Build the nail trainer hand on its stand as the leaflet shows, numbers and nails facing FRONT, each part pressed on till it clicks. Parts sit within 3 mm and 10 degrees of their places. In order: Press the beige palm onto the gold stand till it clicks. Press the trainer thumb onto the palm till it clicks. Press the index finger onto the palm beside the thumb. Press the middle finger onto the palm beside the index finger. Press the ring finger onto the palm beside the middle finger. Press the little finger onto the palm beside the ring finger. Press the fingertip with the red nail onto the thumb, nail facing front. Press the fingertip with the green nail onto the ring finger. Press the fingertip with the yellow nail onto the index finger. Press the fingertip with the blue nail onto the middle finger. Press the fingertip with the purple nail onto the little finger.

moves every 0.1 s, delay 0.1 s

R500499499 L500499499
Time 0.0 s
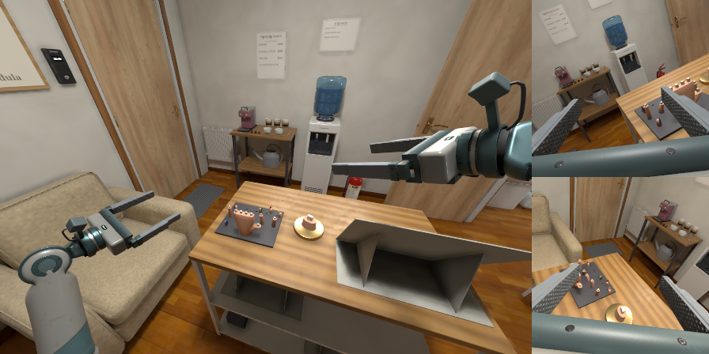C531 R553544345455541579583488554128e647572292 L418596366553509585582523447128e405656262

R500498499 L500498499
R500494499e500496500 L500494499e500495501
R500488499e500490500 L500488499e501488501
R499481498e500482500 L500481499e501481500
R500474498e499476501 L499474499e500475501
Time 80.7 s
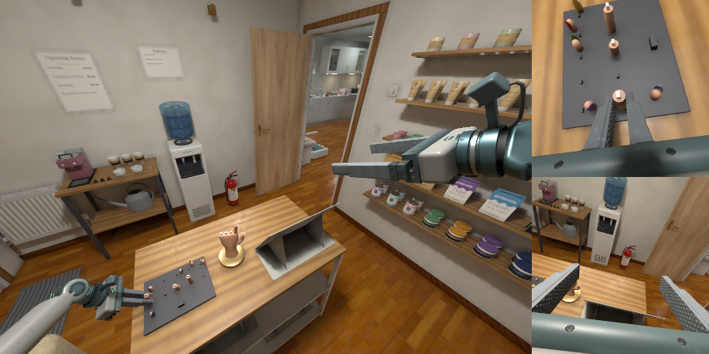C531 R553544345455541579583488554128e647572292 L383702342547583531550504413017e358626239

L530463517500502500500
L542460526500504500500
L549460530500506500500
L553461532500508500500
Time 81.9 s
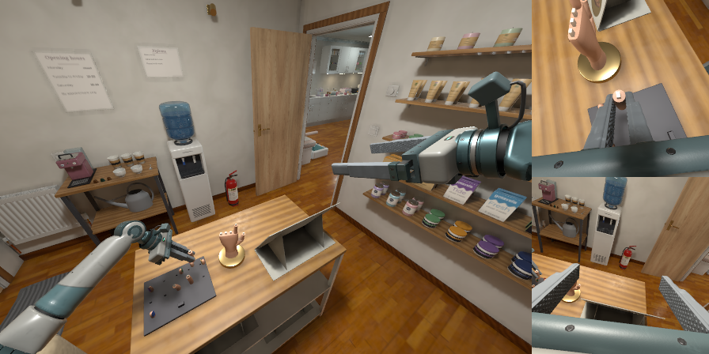C531 R553544345455541579583488554128e647572292 L427669370552583521531504405017e367626272

L557470535501508500500
L558471535501507500500
L556474534501506500500
L547480528
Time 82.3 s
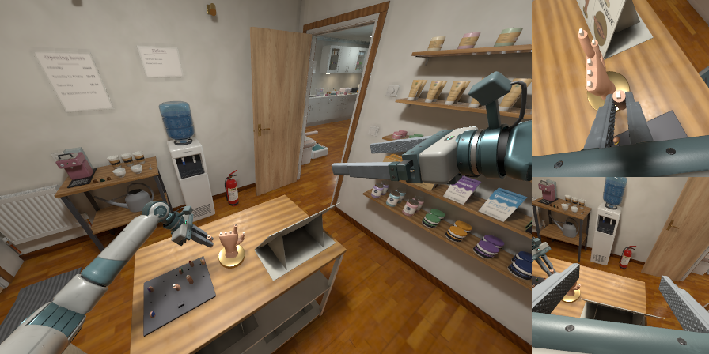C531 R553544345455541579583488554128e647572291 L445661381554582516523504403017e378626290

L536487521
L521492512501501500500
L510496506
hold
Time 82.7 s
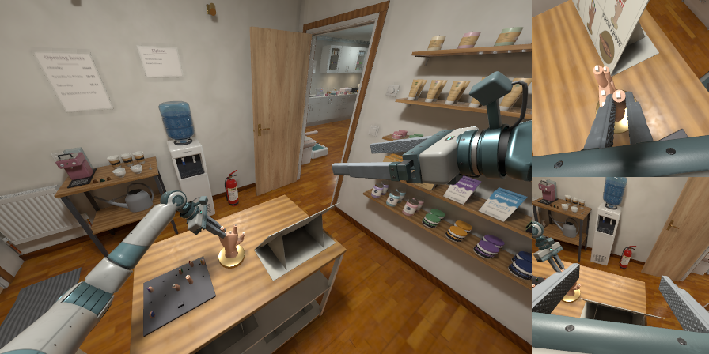C531 R553544344455541579583488554128e646572291 L456657387555582515520504402017e388625301

hold
L500499499500500500500
hold
L501499501
L503499504
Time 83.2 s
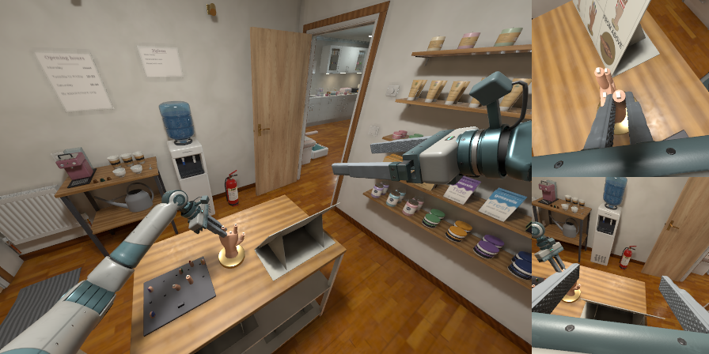C531 R553544344455541579583488554128e647572291 L456656388555582515520504402017e389625302

L506499511499501500500
L510499519
L512499522
L512500520
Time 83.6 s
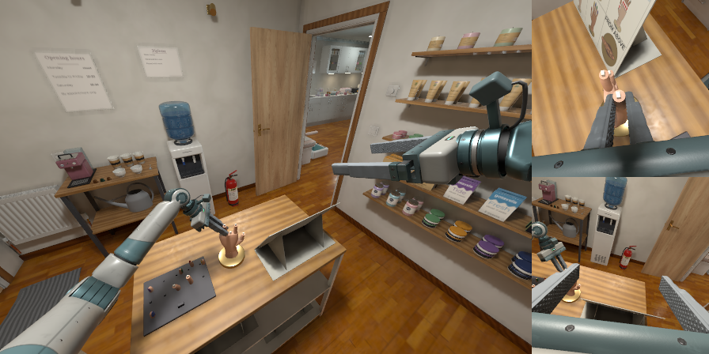C531 R553544344455541579583488554128e647572291 L458656391555582514519504402017e392624305

L508501513
L504503507
L500506502
L499508500
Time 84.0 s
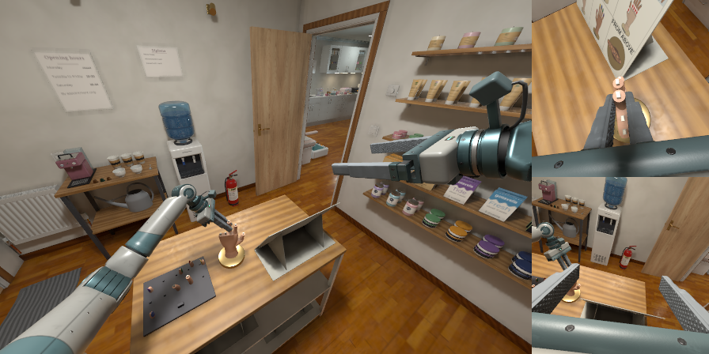C531 R553544344455541579583488554128e646572291 L461657396555583513519503402017e396622309

L500509499
L502509500
L502508500500500501500
L501507499
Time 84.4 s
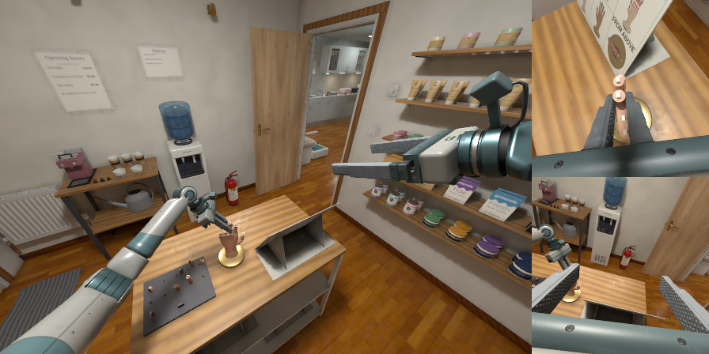C531 R553544344455541579583488554128e647572291 L461660397555583514519504402017e397623309

L500505499
hold
hold
hold
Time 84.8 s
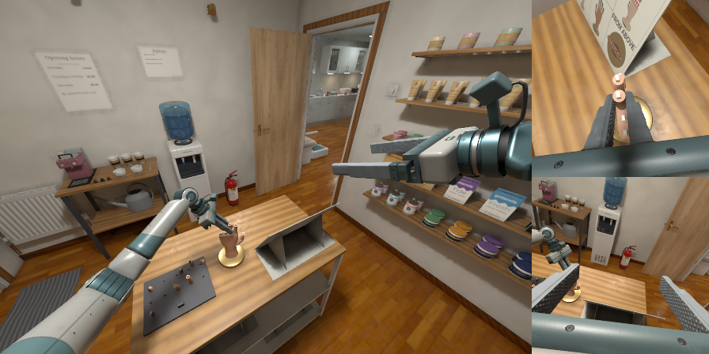C531 R553544344455541579583488554128e647572291 L461661397554583514519504402017e397623309

hold
L500506499
L500509498
L500513498
L500515498
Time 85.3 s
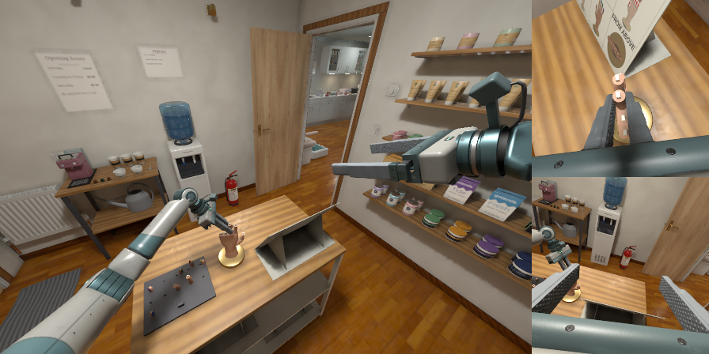C531 R553544345455541579583488554128e646572292 L461661398555582514519504402017e397624309

L500515498
L500514499
L500508499
L500503499
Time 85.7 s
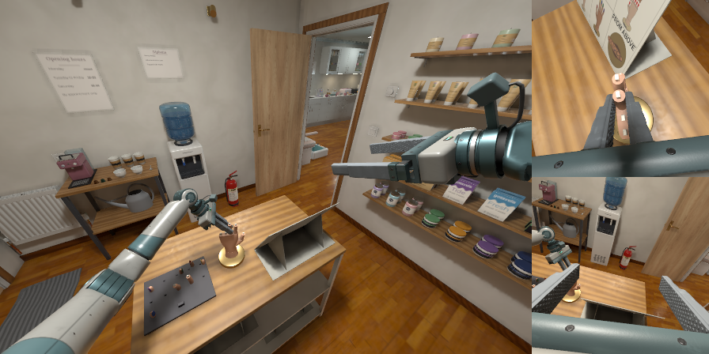C531 R553544345455541579583488554128e646572293 L461662398555582515519505402017e397624310

L500500499
L500498499
hold
hold
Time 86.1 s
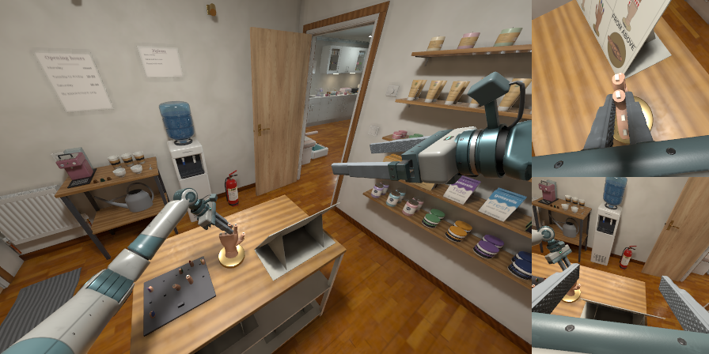C531 R553544345455541579583488554128e646572291 L461661397555582514519504402017e397624309

hold
L500498499499500500511
hold
hold
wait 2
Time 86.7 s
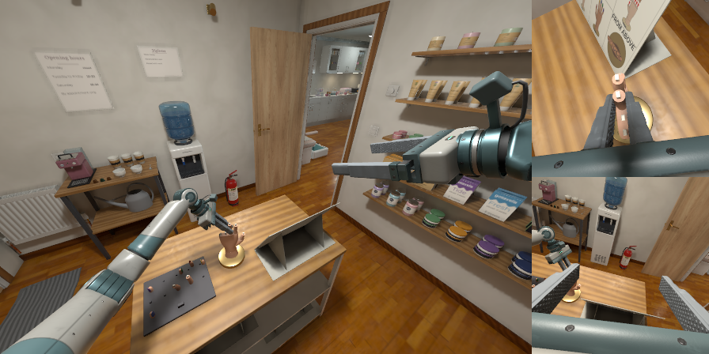C531 R553544344455541579583488554128e647572291 L461662397555582514519504402018e397624308

hold
L499498498
L497491497
L493481496
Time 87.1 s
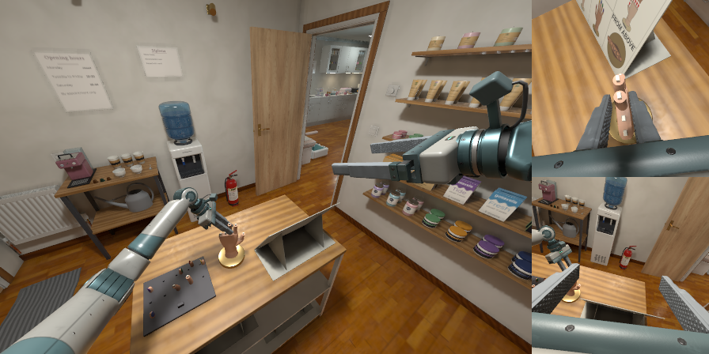C531 R553544344455541579583488554128e646572291 L461661397555583514519503402028e397623309

L486467493
L478458489
L469464482
L463480474500499500500e466494481
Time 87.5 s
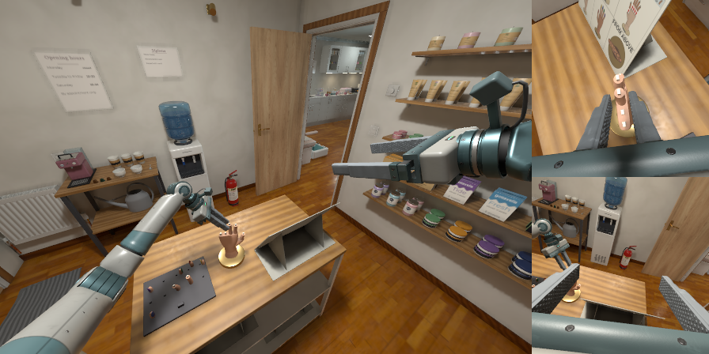C531 R553544344455541579583488554128e646572291 L457651395555583514519504402028e394621308

L458506468500496500500
L457526465500492500506
L459540464500490500500
L461547465500488500500
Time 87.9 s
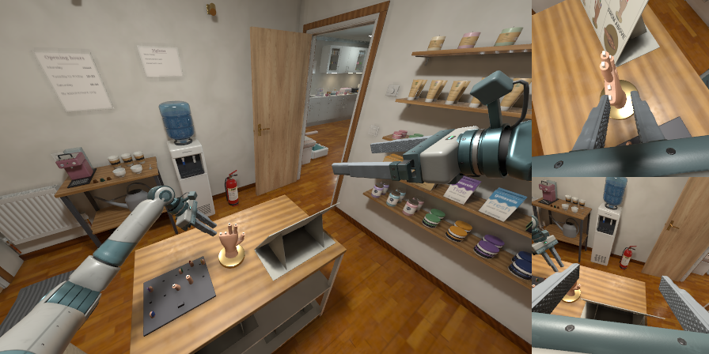C531 R553544344455541579583488554128e647572291 L444653386554583517524504403034e382621300

L463551466500488500500
L464552466501488500500
L463551465501488500500
L461549464501488500500
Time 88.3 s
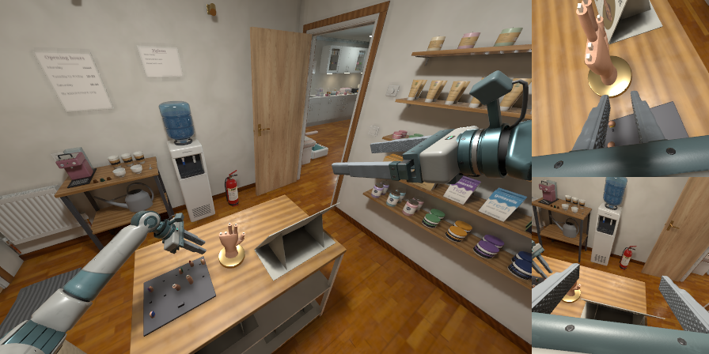C531 R553544344455541579583488554128e647572291 L432669376551583524537504407034e373628282

L460546463501489500500
L459541463501490500500
L465531468500493500500
L472521475
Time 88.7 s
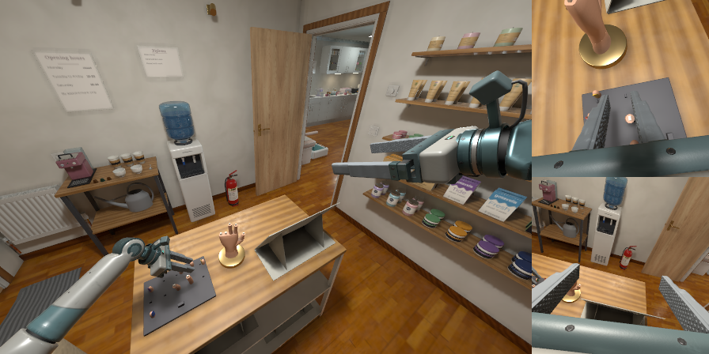C531 R553544345455541579583488554128e647572291 L420683364548582531548505412034e367631263

L483511485
L492505492500499501500
hold
hold
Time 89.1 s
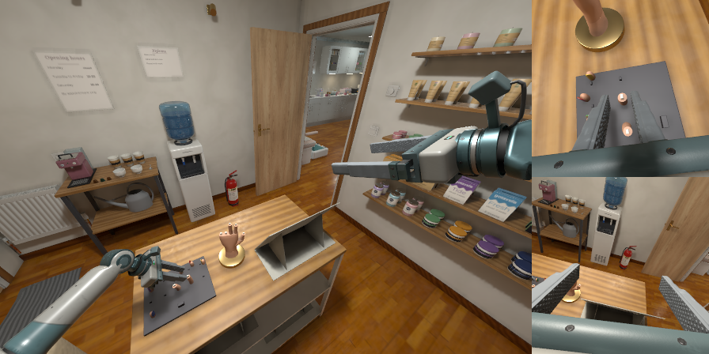C531 R553544345455541579583488554128e647572292 L414688360547582532550505414034e364630255

hold
hold
L501505499
L502512501
L505524503
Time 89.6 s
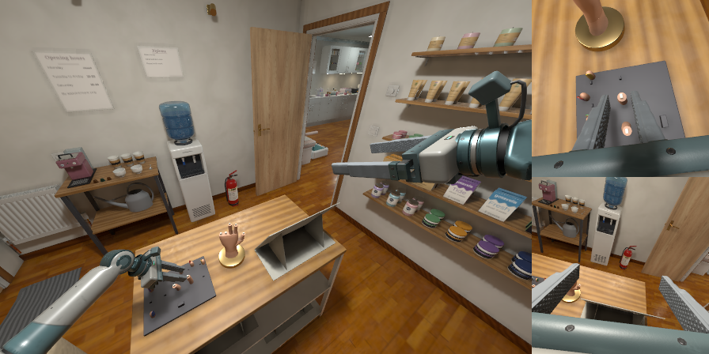C531 R553544345455541579583488554128e647572292 L414688360546583532550505414034e364630255

L508532505
L509534505
L508529504
L506520502
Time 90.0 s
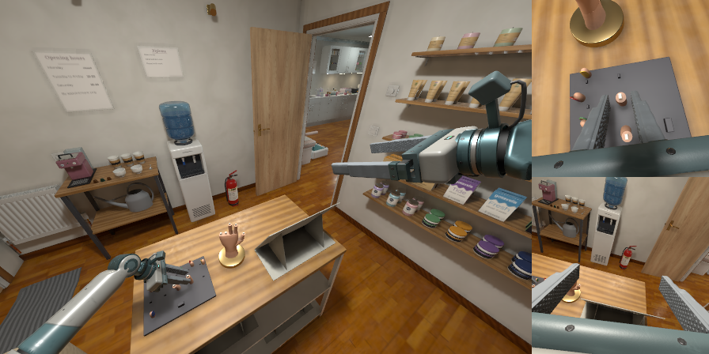C531 R553544345455541579583488554128e647572292 L416697361547582532550505414034e368634256

L503512501
L502506501
L501502500
hold
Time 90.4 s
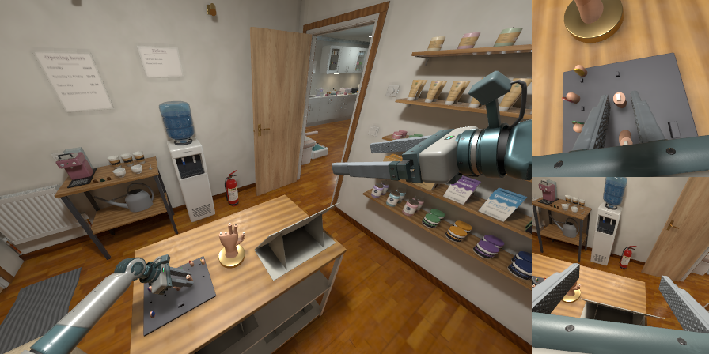C531 R553544345455541579583488554128e647572292 L417702362547582532550505414034e371637257

hold
L500499499500500500466
hold
hold
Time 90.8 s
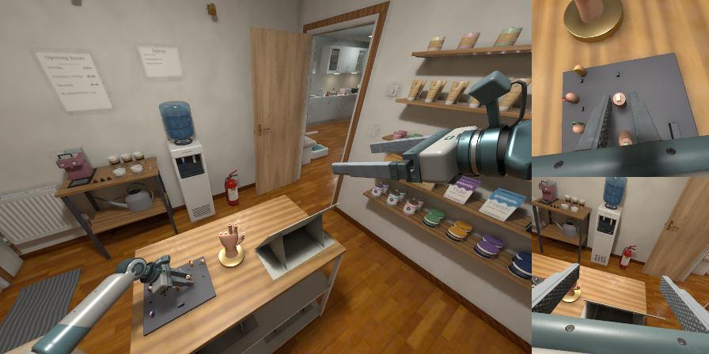C531 R553544345455541579583488554128e647572292 L417703362547582532550505414017e371637257

hold
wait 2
L500491499
L502481501
L509465506501502500500
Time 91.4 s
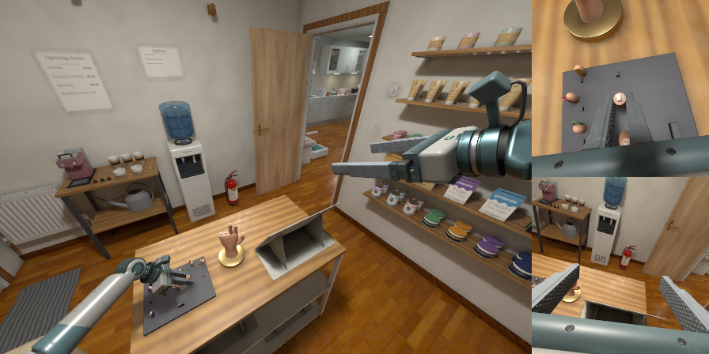C531 R553544345455541579583488554128e647572292 L417702362547583532550505414017e371637257

L517453512501504500500
L525444518500508500500
L531442522500511500500
L535442524500513500500
